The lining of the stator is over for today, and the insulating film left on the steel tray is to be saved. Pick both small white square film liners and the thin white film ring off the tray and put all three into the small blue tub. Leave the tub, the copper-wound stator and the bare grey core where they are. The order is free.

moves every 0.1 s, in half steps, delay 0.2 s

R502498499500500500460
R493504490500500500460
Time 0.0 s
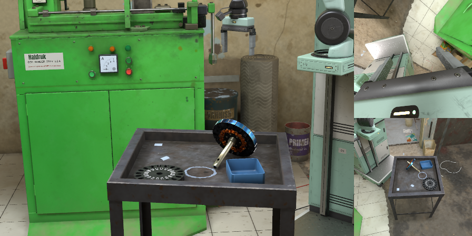C516 R553597786500600500426500567110e611478769

R480512476500500500460
R464522457500496500460
R449530440500492500460
R438536430500488500468
R432540422500484500500
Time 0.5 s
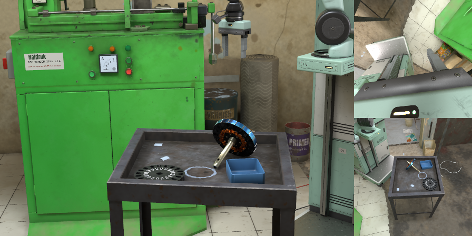C516 R547601779500600500424500565039e604480769

R431540420501482502500
R431542420499482503500
R431542420498482501500
R431542420498482501500
R431540420500480500500
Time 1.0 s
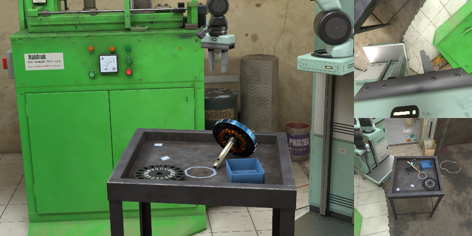C516 R530611759500600500416500554036e585488764

R429540421501480502500
R429540421501482502500
R430540418499482503500
R431540420498482501500
R431540420498482501500
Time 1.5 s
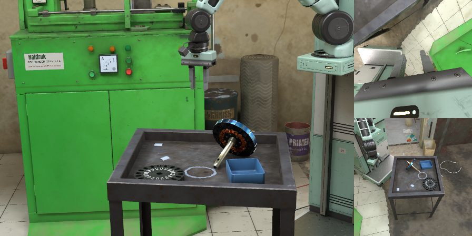C516 R512622740500600500408500540036e569501755

R431542420500482500500
R431540420501482502500
R430540423501482502500
R429540421499482503500
R435538424498482501500
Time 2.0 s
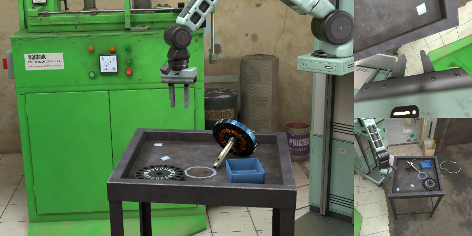C516 R495632720500600500403500525036e555518745

R441534433498482501500
R455526446501484502500
R468518464501486502500
R483508479499490503500
R492502493
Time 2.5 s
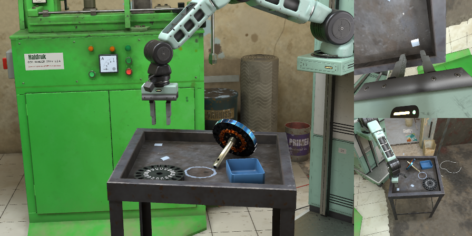C516 R482640705500600501401500512036e548537737

hold
R502496499500500500500
R503496501
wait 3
R503496501
R503494501
hold
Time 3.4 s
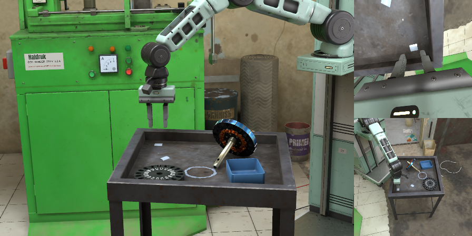C516 R481641704500600500400500509036e547538737

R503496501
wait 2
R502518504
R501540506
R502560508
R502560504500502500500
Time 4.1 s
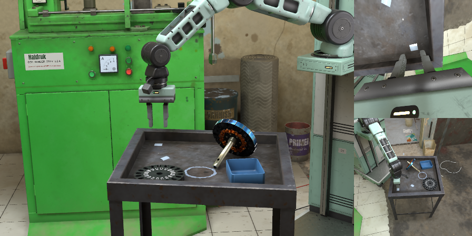C516 R481643705500600500400500509036e546540737

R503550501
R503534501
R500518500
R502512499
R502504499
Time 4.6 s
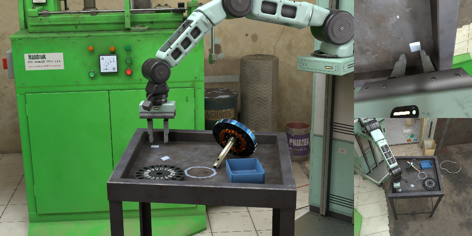C516 R481655706500600500401500510036e544548736

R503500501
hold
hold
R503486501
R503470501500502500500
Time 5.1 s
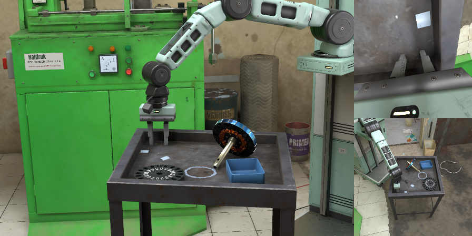C516 R481656705500600500401500510036e544548736

R500448500500512500500
R502438499500522500500
R502430499500532500500
R503426501500538500500
R501422502500542500500
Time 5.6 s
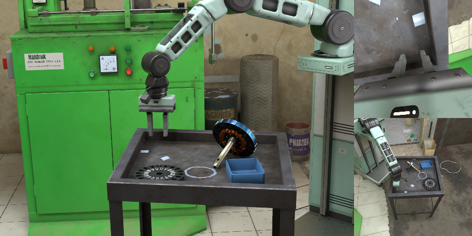C516 R481647705500600500402500520036e546543736

R502422499500542500500
R501424497500540500500
R499426494500540500500
R497428488500540500500
R490434478500542500500
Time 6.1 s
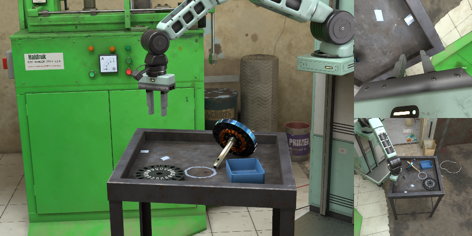C516 R481627705500600500416500554036e551530735

R482456462500542500500
R473480448500540500500
R473510444500540500500
R476528454500540500500
R485550469500540500500
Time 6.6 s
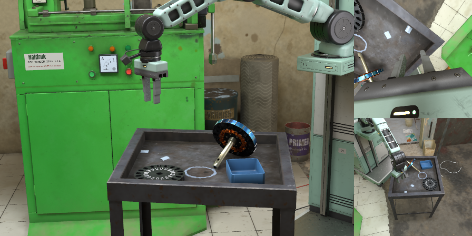C516 R477619697500600500437500578036e552532730

R492562484501542502500
R497568493501540502500
R498570496500540500500
R500572500500540500500
R503570501500542500500
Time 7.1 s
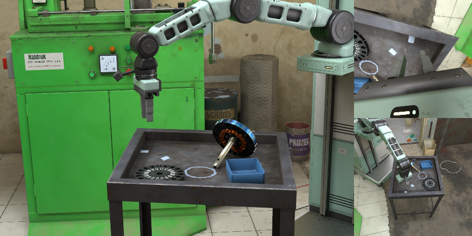C516 R473632691500600500467500594036e549548724

R503566501501542502500
R503564501499540503500
R502554499498534501500
R503544501500526500500
R502530499500516500500
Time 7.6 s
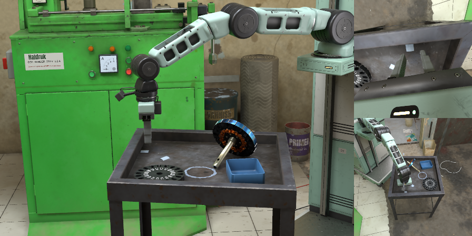C516 R473649691500600500501500600036e547559722

R502520499
R500512500
R501506502
hold
R503502501
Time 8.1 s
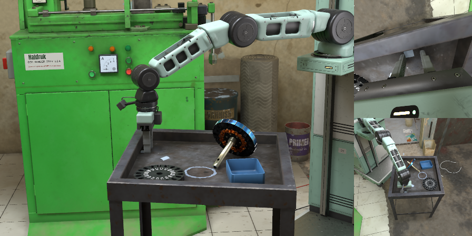C516 R473656691500600500510500599036e547566722

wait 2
R504490503
R503480505
R499478512
R498486519
R497500517
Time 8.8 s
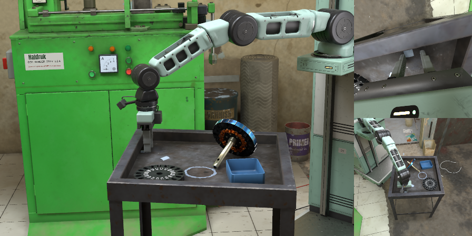C516 R473655692500600500510500599036e547564722

R499508512
R501514506
R501510502
R504504500
R511500499
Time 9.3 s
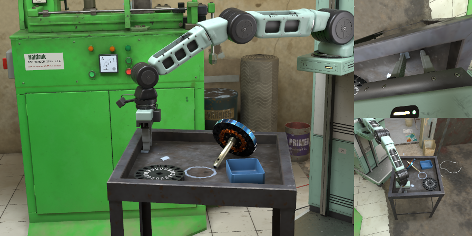C516 R473656695500600500510500599036e546564723

R520500499
R530498497
R536498496
R538500495
R536498496
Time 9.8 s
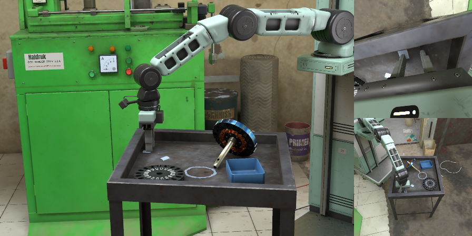C516 R476656694500600500510500599036e548557722

R531496496
R521486499
R512474497500498500500
R499458489500490500500
R493454481500478500500
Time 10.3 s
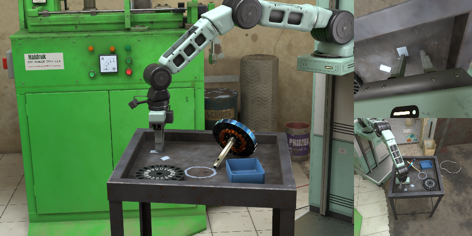C516 R483656694500600500510500599036e550551720

R488458475500466500500
R486468476500458500500
R490482483500440500500
R497492493500422500500
R500496500500402500500
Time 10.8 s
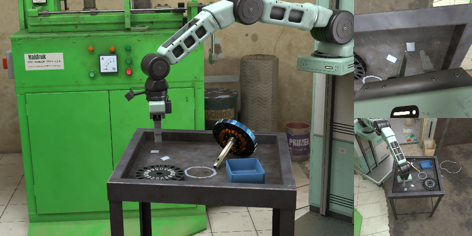C516 R481647689500600500490500599036e550549720

R501496502500390500500
R500496500498384501500
R503498501498384501500
R503498501500398500500
R502498499501420502500
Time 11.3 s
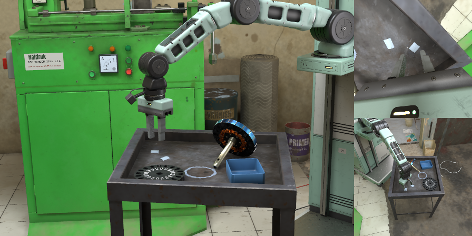C516 R480646688500600500422500562036e548550724

R502498499500452500500
R503496501500480500500
hold
hold
R500498500
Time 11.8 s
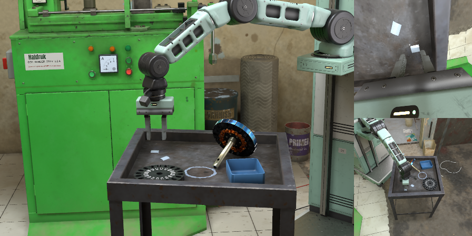C516 R480646688500600500400500509036e547550727

hold
hold
R498510501
R495526503
R495538503500502500500
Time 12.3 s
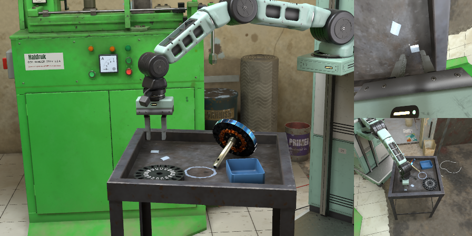C516 R480646688500600500400500509036e547551727

R496540502
R500532500
R503524501
R502512499
R502506499
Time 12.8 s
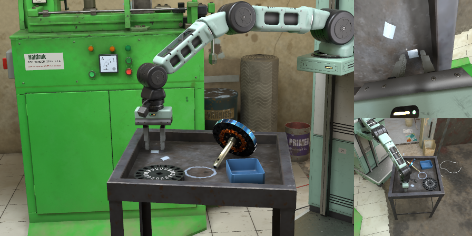C516 R479655689500600500401500510036e546558726

hold
R503500501
hold
R503500501500502500500
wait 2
R503500501500500500500
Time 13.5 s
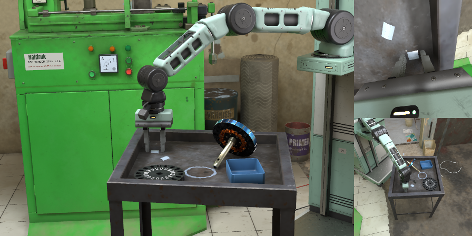C516 R479656689500600500401500511036e546559726

hold
hold
R503500501500500500486
hold
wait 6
R503478501
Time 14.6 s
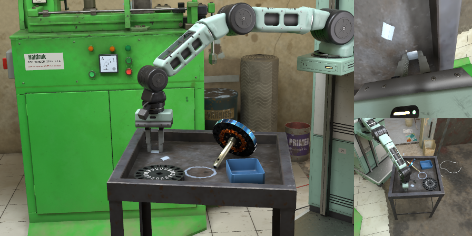C516 R479656689500600500401500511025e546559726

R504454498500502500500
R512428488500512500500
R529422473500524500500
R556438449500534500500
R576460431500540500500
R588484420500542500500
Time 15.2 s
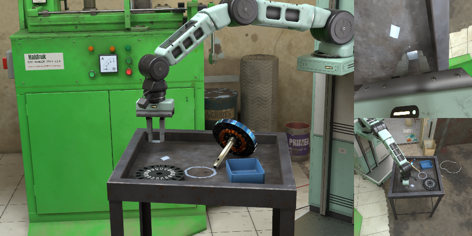C516 R482644685500600500402500521025e549546724

R588492416500542500500
R587496419500542500500
R590496415500542500500
R591496417500542500500
R591498417500542500500
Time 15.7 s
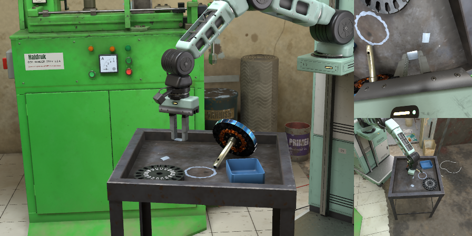C516 R502641666500600500415500553025e561536710

R587498417500542500500
R588498416500542500500
R587498419500542500500
R587498419500544500500
R580498426500542500500
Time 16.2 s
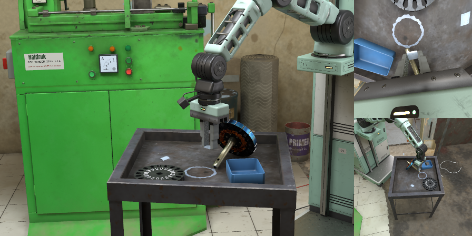C516 R524641646500600500439500579025e575535697

R569498436500542500500
R553498453500536500500
R536498468500528500500
R516498483500516500500
R506498495
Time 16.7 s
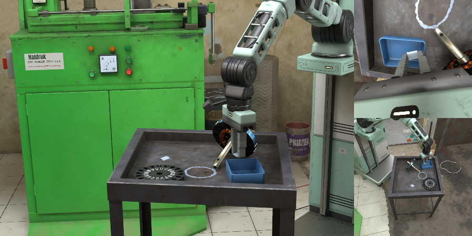C516 R541641631500600500469500595025e586537687

hold
hold
hold
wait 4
R500516504
R500536504
